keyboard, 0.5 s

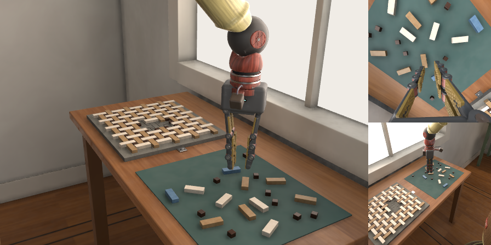R 127 408 787, 0 100 0, -96 0 29, 25. Camera 469, 0 38 93, 100 0 0

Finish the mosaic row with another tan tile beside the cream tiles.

> d10 f21 s15 q5
